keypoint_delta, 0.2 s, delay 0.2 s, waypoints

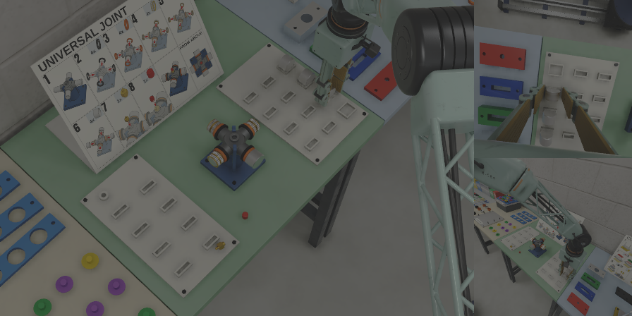R 273 1319 994, 0 100 0, -68 0 -74, 50. Base. Camera 1359, 3 86 51, 100 -3 0

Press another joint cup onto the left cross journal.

R500501501500499500500499501 B500500500
